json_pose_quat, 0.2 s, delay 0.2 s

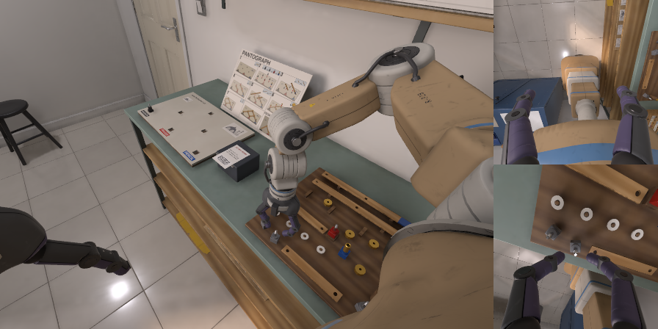R 310 -355 71, 0 0 -100, -94 -33 0, 34, tips 0 -26 146, 0 25 147. L 280 48 352, 0 0 -100, 0 -100 0, 126, tips 0 75 146, 0 -74 147. Base. Head -40 42. Camera 81 -56 636, 57 -48 -67, -64 -77 0
{"right": {"position": [0.310, -0.355, 0.071], "rotation": [0.000, 0.817, -0.577, 0.001], "gripper": 0.034, "thumb": [0.000, -0.026, 0.146], "index": [0.000, 0.025, 0.147]}, "left": {"position": [0.280, 0.048, 0.352], "rotation": [0.001, -1.000, 0.000, 0.001], "gripper": 0.126, "thumb": [0.000, 0.075, 0.146], "index": [0.000, -0.074, 0.147]}, "base": [0.000, 0.000, 0.000], "head": [-0.700, 0.735]}

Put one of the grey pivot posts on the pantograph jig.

{"right": {"position": [0.311, -0.356, 0.052], "rotation": [-0.001, 0.816, -0.577, 0.001], "thumb": [0.000, -0.025, 0.146]}, "head": [-0.698, 0.735]}
